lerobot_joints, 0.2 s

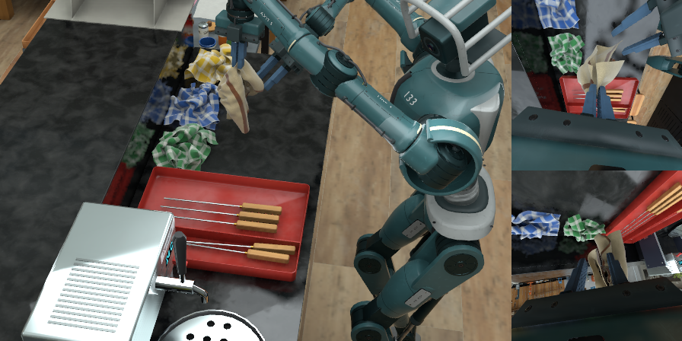R joints 109 48 -92 123 72 -56 49, 487 -70 207, 63 45 -64, -59 81 0, 36. L joints 120 -15 -94 18 105 -115 111, 543 0 305, 4 10 -99, -97 23 -1, 4. Torso joints 417. Base. Camera 287 1540 1359, 10 -74 -67, -99 -14 1
{"right_j1.pos": 109.0, "right_j2.pos": 48.4, "right_j3.pos": -91.6, "right_j4.pos": 122.5, "right_j5.pos": 71.9, "right_j6.pos": -56.0, "right_j7.pos": 48.8, "right_grip.pos": 33, "left_j1.pos": 119.8, "left_j2.pos": -15.1, "left_j3.pos": -94.0, "left_j4.pos": 18.5, "left_j5.pos": 104.9, "left_j6.pos": -114.8, "left_j7.pos": 111.1, "left_grip.pos": 4, "t1.pos": 417.3, "forward.pos": 0.0, "left.pos": 0.0, "turn_left.pos": 0.0}

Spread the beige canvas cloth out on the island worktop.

{"right_j1.pos": 108.6, "right_j2.pos": 46.8, "right_j3.pos": -92.3, "right_j4.pos": 120.3, "right_j5.pos": 71.3, "right_j6.pos": -55.1, "right_j7.pos": 48.4, "right_grip.pos": 31, "left_j1.pos": 119.8, "left_j2.pos": -15.0, "left_j3.pos": -93.9, "left_j4.pos": 18.9, "left_j5.pos": 104.9, "left_j6.pos": -114.7, "left_j7.pos": 111.3, "left_grip.pos": 5, "t1.pos": 417.7, "forward.pos": 0.0, "left.pos": 0.0, "turn_left.pos": 0.0}
